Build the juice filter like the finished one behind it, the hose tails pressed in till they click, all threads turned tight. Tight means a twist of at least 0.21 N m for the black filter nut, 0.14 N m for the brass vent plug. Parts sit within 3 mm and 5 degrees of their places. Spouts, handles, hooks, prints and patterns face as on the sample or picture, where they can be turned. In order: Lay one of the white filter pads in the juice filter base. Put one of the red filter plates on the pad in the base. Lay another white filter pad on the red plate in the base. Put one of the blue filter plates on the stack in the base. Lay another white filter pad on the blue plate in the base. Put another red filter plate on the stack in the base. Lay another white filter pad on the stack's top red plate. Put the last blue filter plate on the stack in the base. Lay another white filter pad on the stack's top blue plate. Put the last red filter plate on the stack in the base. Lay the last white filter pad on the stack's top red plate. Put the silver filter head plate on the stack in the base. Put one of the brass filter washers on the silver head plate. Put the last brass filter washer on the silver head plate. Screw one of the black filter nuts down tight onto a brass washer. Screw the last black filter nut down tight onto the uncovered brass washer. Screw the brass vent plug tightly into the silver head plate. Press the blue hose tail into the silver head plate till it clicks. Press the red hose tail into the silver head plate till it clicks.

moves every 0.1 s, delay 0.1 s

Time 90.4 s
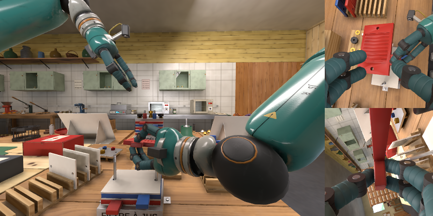C501 R482524320428511568495598478005t500489643i512512645m488512645e586469286 L478483327551584518507517402029t500524646i512477647m488477647e404482282 E501501

R478513481515503496500
R486508488508502496500
R493503495503501498500
hold
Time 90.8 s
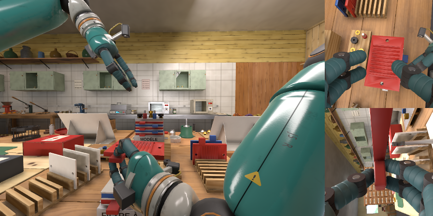C501 R474529313430501572499600497005t500489643i512512645m488512645e572482289 L478483327551584518507517402029t500524646i512477647m488477647e404482282 E501501

R500500500
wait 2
R498502502500500498500
R497504503500500496500e493495501
R496505502e493495501
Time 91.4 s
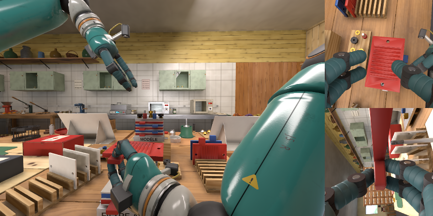C501 R473529313431501572499600497005t500489643i512512645m488512645e571482289 L478483327551584518507517402029t500524646i512477647m488477647e404482282 E501501

R497505501499500498500e495498501
R498504501499500498500
hold
hold
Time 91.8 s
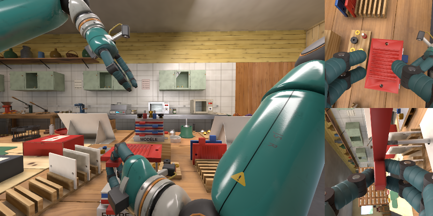C501 R472532314431505572503600496005t500489643i512512645m488512645e569481289 L478484327551584518507517402029t500524646i512477647m488477647e404482282 E501501

hold
hold
R501503500t500528483i500473485m500475487
R501507500500500500500
R500508500499499500500
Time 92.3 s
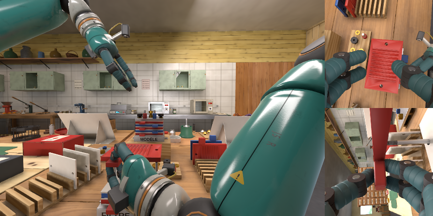C501 R472532314431506572504600496005t500489643i512512645m488512645e569481289 L478483327551584518507517402029t500524646i512477647m488477647e404482282 E501501

R500506500
R500503500499500500500
hold
hold
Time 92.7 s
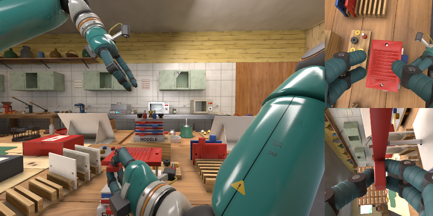C501 R472535314430507572504600495005t500489643i512512645m488512645e569483289 L478483327551584518507517402029t500524646i512477647m488477647e404482282 E501501

hold
R500508499499500500500 L495505502501502503500t500497499i500502499m500502499
R500516500498500500500 L488510504502505506500t500490497i500508498m500508498
R500521500496500500500 L478518508503508509500t500496499i500503499m500503499e486493492
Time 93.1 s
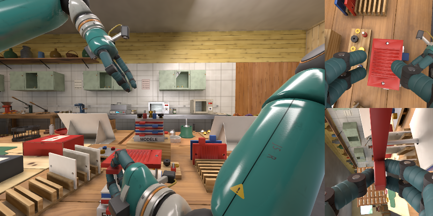C501 R472537314430508571504600493005t500489643i512512645m488512645e569484289 L477485328549585518504518402027t500522645i512478646m488478646e404482282 E501501

R499521500496500500500 L470525511504510512500t500489497i500508498m500508498e482492490
R499519500497500500500 L463529512504511513500t500503501i500498501m500498501
R500515500497500500500t500522489i500479490m500481491 L461533511503512513500t500504502
Rt500508497i500492497m500493497 L460531511502511511500
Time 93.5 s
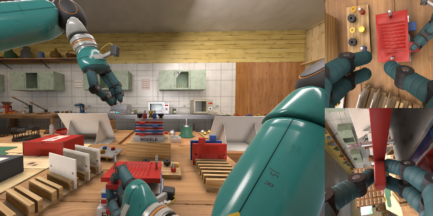C501 R472546314430511571503599487005t500489643i512512645m488512645e568490288 L463496332537592516485523404016t500516644i512483645m488483645e398481278 E501501

R500499500t500499500i500501500m500501500 L460532511501510510500t500503501
R500497500t500498499i500502500m500502500 L460532511499509509500
Rt500498499i500502500m500503500 L458532511498507509500
R502502498 L459530511497505509500
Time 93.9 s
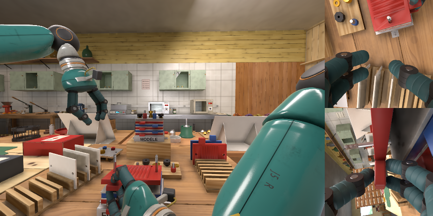C501 R472546314430512571503599487010t500487643i512515646m488514645e568490288 L446510337525596511468519407023t500521645i512480646m488480646e393484274 E501501

R504506495 L458531511497504509500
R507509493 L458530511497502509500
R508508492 L458529511496500509500
R509506490e503502499 L460527511496498509500
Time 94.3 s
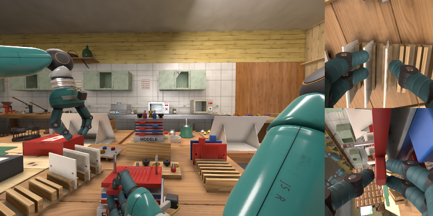C501 R474548311430512571503599487013t500486643i512516646m488516645e569492288 L427523341513599505462510408023t500521645i512480646m488480646e391485272 E501501

R509502487 L464524510496497509500
R509499483 L473517508498497507500
R510498481 L483511505499498505500
R510498482t500498501i500501500m500501500 L491505503
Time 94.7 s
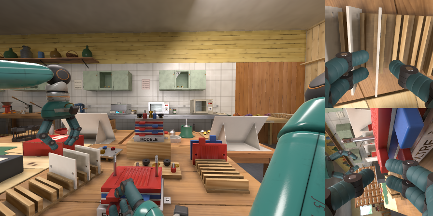C501 R477549306430512571503599487013t500486643i512516646m488516645e571493287 L414532344503600500464501407023t500521645i512480646m488480646e392486273 E501501

R508498485t500496502i500502501m500502501 L497502501500500502500
R504499491t500495502m500503501 L500500500500500501500
Ri500502500
Ri500502500
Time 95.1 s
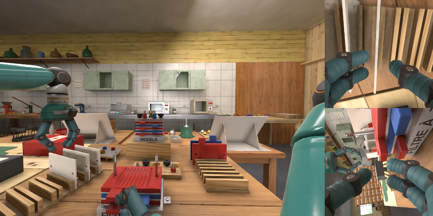C501 R481548300430512571503599487018t500482645i512517646m488518646e573494287 L412534345500600500465500406023t500521645i512480646m488480646e392486273 E501501

R500500501
hold
Rt500499500
R500496501501499498500t500495500i500504500m500505500 L500503501t500495500i500504500m500504500
R501489503503496496500 L500509501
R502479506507493492500e503466506 L500515500i500504500m500504500
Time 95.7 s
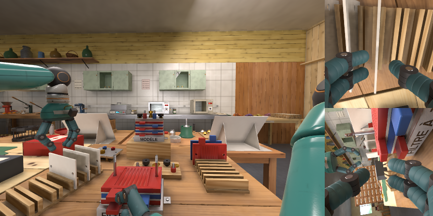C501 R481548300430512571504599487023t500480645i512520646m488519646e574493287 L412534345500600500465500406022t500520645i512481646m488481646e393486274 E501501

R503468509510489488500e504448506 L500520500t500495498i500504499m500504499
R503459513513486484500e507432503 L500520501t500499500i500501500m500502500
R505455515515484481500e509423496 L500517501t500494498i500504499m500504499
R507453516516484479500e517425487 L500512500t500499501i500502501m500502501
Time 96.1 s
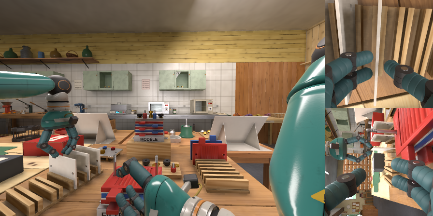C501 R482535304422515561522598503029t500476645i512523646m488523646e576473289 L412541345500600500465500406012t500514644i512485646m488485646e393490273 E501501

R509453517517484478500e522431479 Lt500497501i500503501m500503501
R511456518517484477500e524439474 L500501500t500498502i500503501m500503501
R513458519517484476500e522447471 Lt500496500i500505500m500505500
R514462519517485475500e516453471 Lt500495500i500506500m500506500
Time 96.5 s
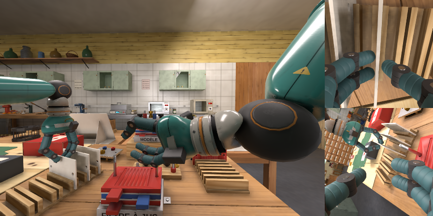C501 R485517311416528547547581535030t500476645i512523646m488523646e584443281 L412545345500600500465500406006t500512646i512488647m488488647e393491273 E501501

R516464519519486475500 Lt500495500i500506500m500506500
R517470519519487476500 L500495500t500496498i500503498m500503498
R517473519518488478500 L500488500t500488493i500509495m500509495
R516481516515491482500 L500480500t500480488i500515492m500515492
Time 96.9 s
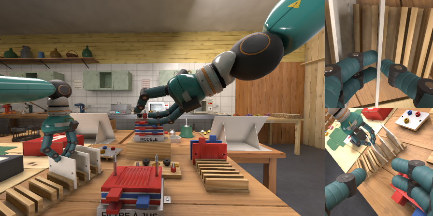C501 R493501319420546540560547565030t500476645i512523646m488523646e590426269 L412544345500600500465500406001t500509646i512492648m488492648e393491273 E501501

R512487511511494487500 L500472500t500478487i500517491m500517491
R507493506506497493500 L499471499
L500475499i500517492m500517492
L500485500e500489501
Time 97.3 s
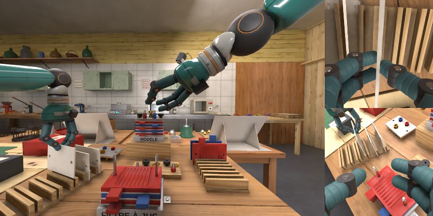C501 R498496324426554540560524577030t500476645i512523646m488523646e593423265 L412535345500600500465500406000t500507645i512492646m488492646e393486274 E501501

R500501500500500500500 L500493501
R500500500
hold
hold
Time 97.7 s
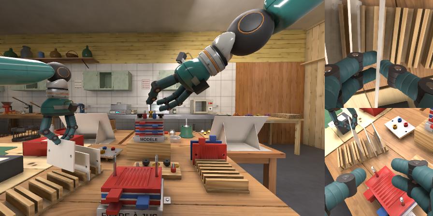C501 R498496325427554541560522577030t500476645i512523646m488523646e593423265 L412530345500600500465500406000t500507645i512492646m488492646e393483274 E501501

B500499502
B502494506
B504488513
B506482521
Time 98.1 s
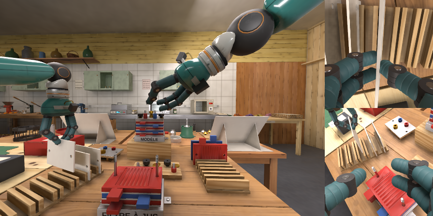C501 R498495325427554541560522577030t500476645i512523646m488523646e594423265 L412530345500600500465500406000t500507645i512492646m488492646e393483274 E501501

B508477528
B510472533
B511469537
B511467539
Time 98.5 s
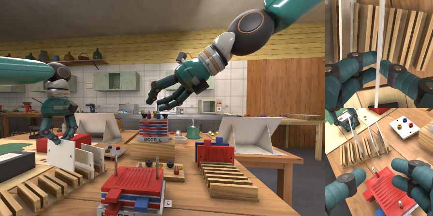C501 R498495325427554541560522577030t500476645i512523646m488523646e594423265 L412530345500600500465500406000t500507645i512492646m488492646e393483274 E501501

B512465541
B512464541
B512465541
B512468539
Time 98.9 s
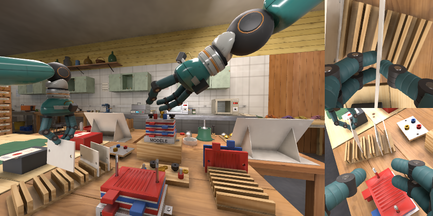C501 R498495325427554541560523577030t500476645i512523646m488523646e593423265 L412529345500600500465500406000t500507645i512492646m488492646e393483274 E501501

B511471535
L499500500 B509475529
B506480524
B504485518
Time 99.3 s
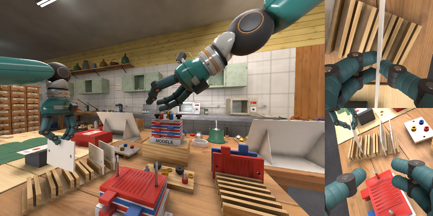C501 R498496325427554541560523577030t500476645i512523646m488523646e593423265 L412530345500600500465500406000t500507645i512492646m488492646e392483274 E501501

B503491511
hold
hold
hold
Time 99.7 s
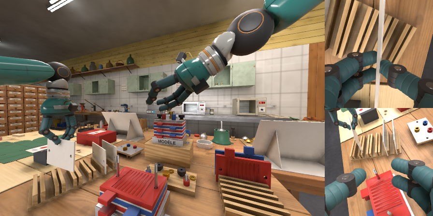C501 R498495325426554541559523577030t500476645i512523646m488523646e593423265 L412529345500600500465500406000t500507645i512492646m488492646e392483274 E501501

hold
hold
hold
hold
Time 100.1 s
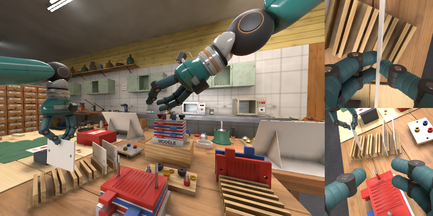C501 R498495325427554541560523577030t500476645i512523646m488523646e593423265 L412529345500600500465500406000t500507645i512492646m488492646e393483274 E501501

hold
hold
L504496500502498498500
L508492499505497495500
L513487498509495491500
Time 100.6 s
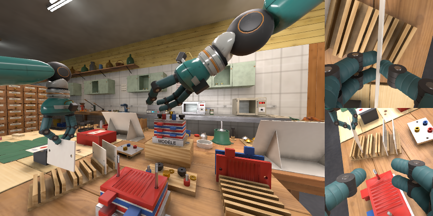C501 R498495325427554541560523577030t500476645i512523646m488523646e593423265 L412529345501600501466501406000t500507645i512492646m488492646e392483274 E501501

L518484498513493487500
L524481497516492485500
L528481496517494484500
L531482495518496484500
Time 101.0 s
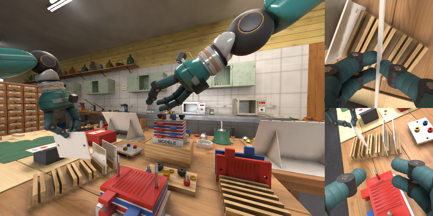C501 R498495325427554541560523577030t500476645i512523646m488523646e593423265 L419523345514598516475520405000t500507645i512492646m488492646e385486266 E501501

L532485495519497485500
L534489495520498486500
L536492493521500488500
L537496492523501490500t500480489
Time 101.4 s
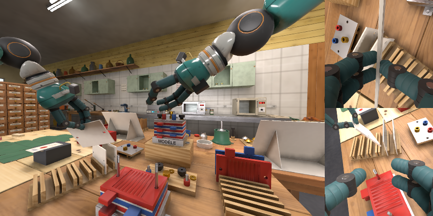C501 R498495325427554541559523577030t500476645i512523646m488523646e593423265 L432516344533584544489549414000t500507645i512492646m488492646e378492257 E501501

L539499490524501491500
L540503488524501493500
L539506486524501495500
L537510485523500497500
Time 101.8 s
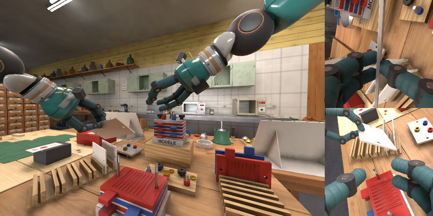C501 R498495325427554541560523577030t500476645i512523646m488523646e593423265 L451513340543556571498579439000t500507645i512492646m488492646e376504248 E501501

L534512483523499499500
L531514481522499499500
L528516478522498500500
L526519474522497500500
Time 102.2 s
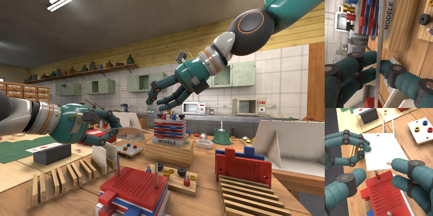C501 R498495325427554541560523577030t500476645i512523646m488523646e593423265 L465518333544529585501595468000t500507645i512492646m488492646e385526240 E501501

L523521471521496499500
L518521469520495498500
L513520468517495498500
L508516474513497498500
